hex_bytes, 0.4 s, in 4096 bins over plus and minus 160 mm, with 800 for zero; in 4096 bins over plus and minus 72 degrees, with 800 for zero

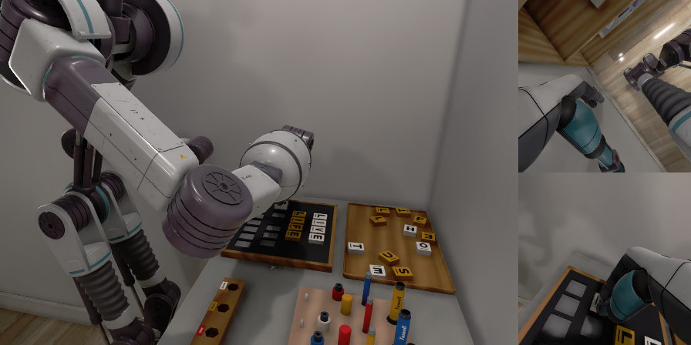R 76 496 1063, -14 99 5, 27 -1 96, 2, tips 20 41 153, 24 70 155, 9 55 79. L -291 606 1173, -73 63 27, -62 -78 12, 119, tips 21 14 152, 30 -130 154, 6 -130 154. Base. Camera 1374, 0 36 93, 100 -1 0

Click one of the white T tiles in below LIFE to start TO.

7FC8028647FC7FF81BFFF800800800800800800800800800800800800800800800000800800800800800800800800800800800800
